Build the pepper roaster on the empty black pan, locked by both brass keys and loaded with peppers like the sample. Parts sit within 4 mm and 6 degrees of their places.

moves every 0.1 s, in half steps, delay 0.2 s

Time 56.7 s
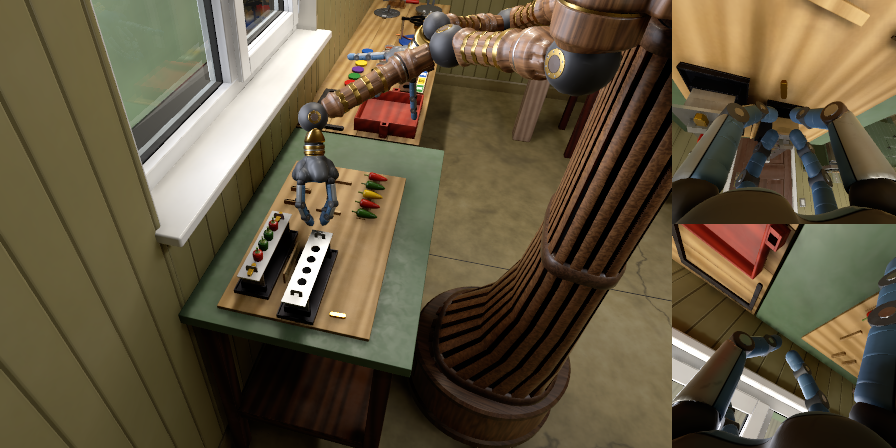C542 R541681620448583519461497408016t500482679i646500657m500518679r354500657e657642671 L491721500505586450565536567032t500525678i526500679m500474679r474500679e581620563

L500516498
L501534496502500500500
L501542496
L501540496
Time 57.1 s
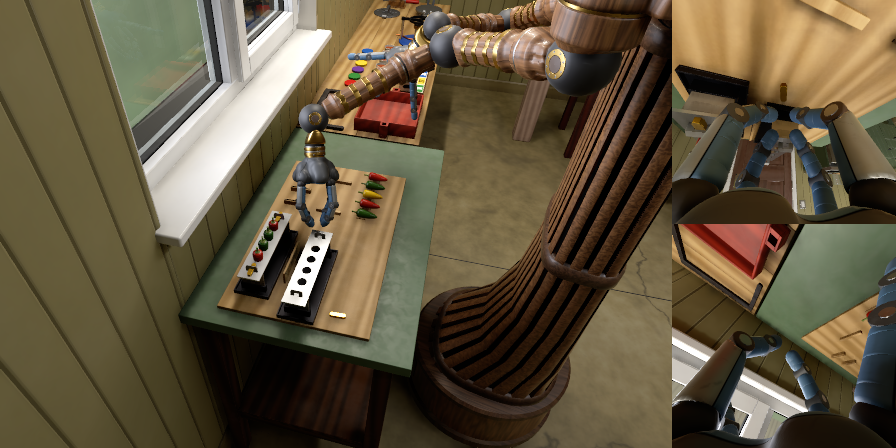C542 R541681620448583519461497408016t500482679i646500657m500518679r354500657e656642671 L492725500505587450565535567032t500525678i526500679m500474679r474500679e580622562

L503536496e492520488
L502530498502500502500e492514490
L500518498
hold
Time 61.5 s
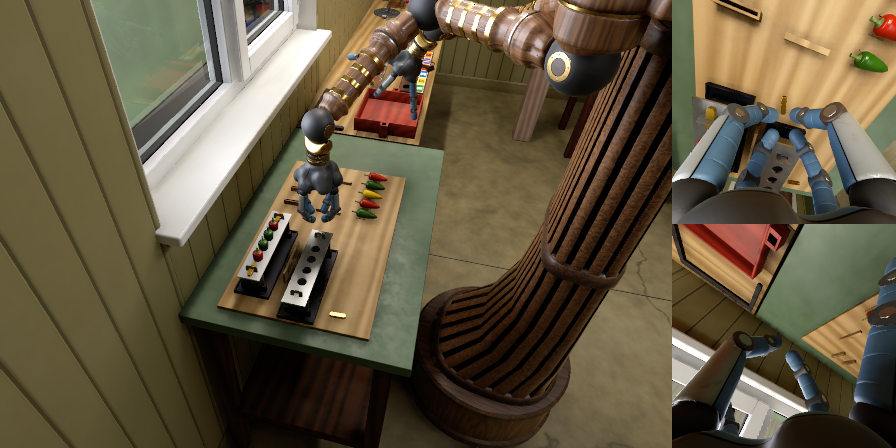C542 R541681620448583519461497408016t500482679i646500657m500518679r354500657e657642671 L492720502500600501564500577030t500525679i525500679m500475679r475500679e561596558

hold
hold
hold
hold
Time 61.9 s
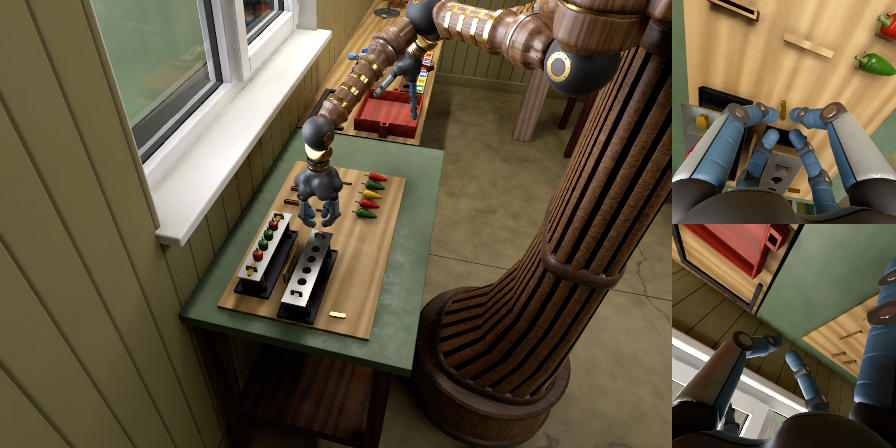C542 R542681620448583519461497408016t500482679i646500657m500518679r354500657e657642671 L492723503500600501564500577030t500525679i525500679m500475679r475500679e561597558

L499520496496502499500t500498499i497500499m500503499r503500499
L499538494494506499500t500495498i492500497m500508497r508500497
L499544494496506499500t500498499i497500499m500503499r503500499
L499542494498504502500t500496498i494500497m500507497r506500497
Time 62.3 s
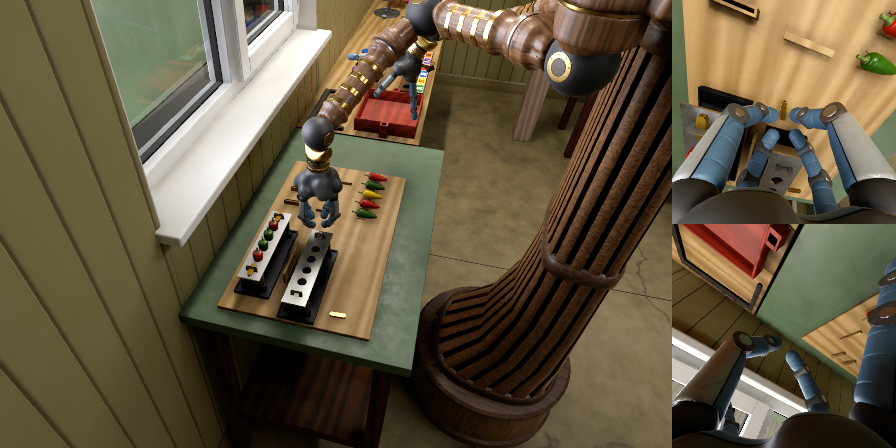C542 R541681620448583519461497408016t500482679i646500657m500518679r354500657e657642671 L492726502500600499565501576028t500524679i524500679m500476679r476500679e562601558

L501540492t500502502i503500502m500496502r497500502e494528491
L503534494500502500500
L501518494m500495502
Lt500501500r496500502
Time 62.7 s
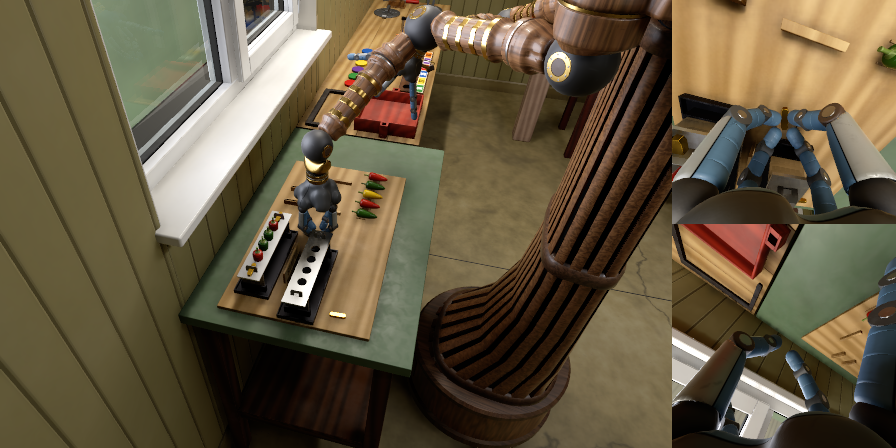C542 R541681620448583519461497408016t500482679i646500657m500518679r354500657e657642671 L492735501500600497567502574022t500522678i520500677m500480678r480500677e561608556

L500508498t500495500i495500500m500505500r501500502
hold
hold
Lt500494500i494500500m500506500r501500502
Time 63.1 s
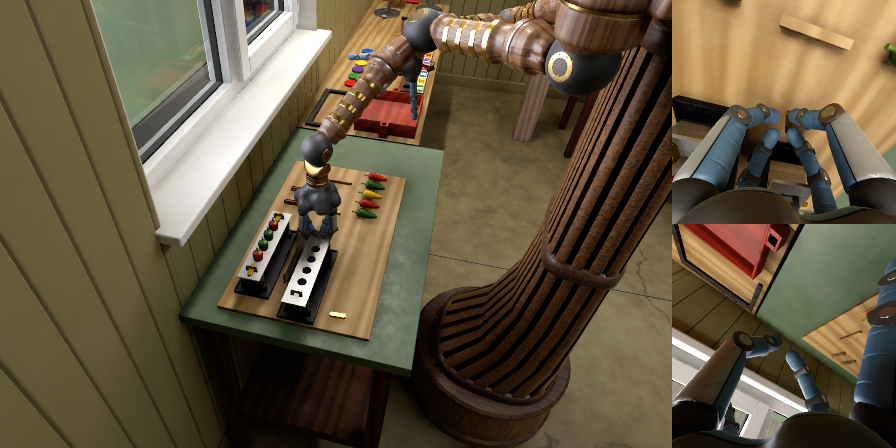C542 R542681620448583519461497408016t500482679i646500657m500518679r354500657e656642671 L492735501501600497568502574023t500521679i521500679m500479679r481500677e560608556

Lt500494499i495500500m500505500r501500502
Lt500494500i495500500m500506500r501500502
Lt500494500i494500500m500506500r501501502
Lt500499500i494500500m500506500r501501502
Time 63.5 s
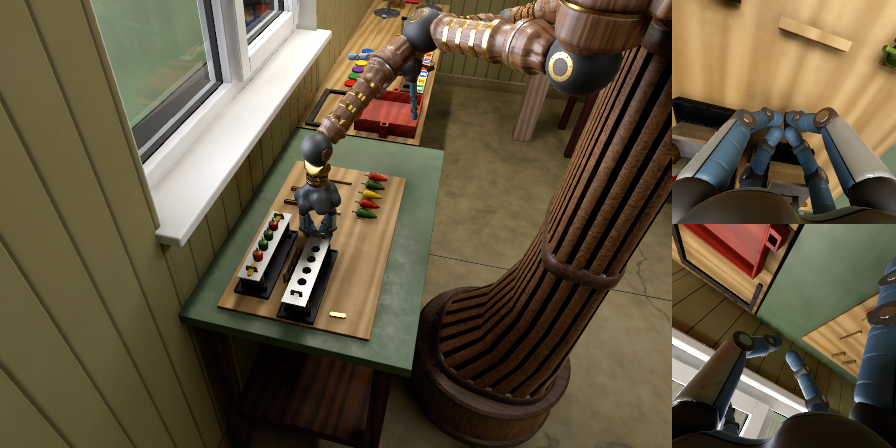C542 R542681620448583519461497408016t500482679i646500657m500518679r354500657e656642671 L492735501501600497568502573011t500516679i515500679m500485679r486499677e560608556

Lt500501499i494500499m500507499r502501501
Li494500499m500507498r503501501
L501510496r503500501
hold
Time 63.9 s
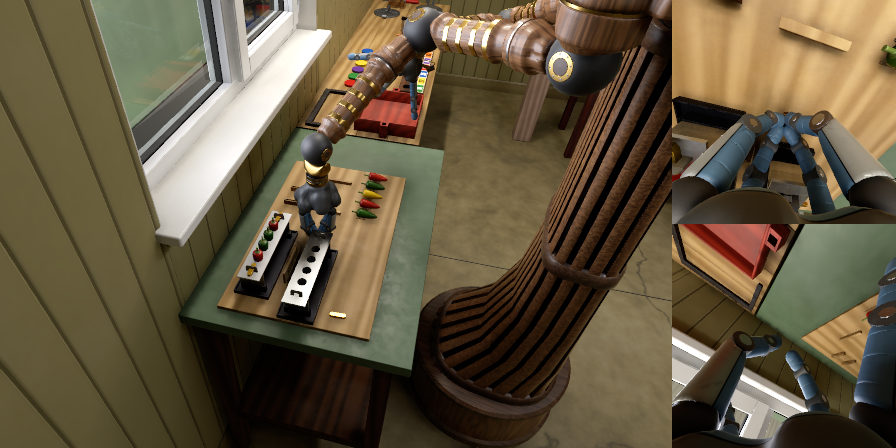C542 R542681620448583519461497408016t500482679i646500657m500518679r354500657e656642671 L492735501501600497568502574007t500515679i511501680m500488681r489501678e560608556

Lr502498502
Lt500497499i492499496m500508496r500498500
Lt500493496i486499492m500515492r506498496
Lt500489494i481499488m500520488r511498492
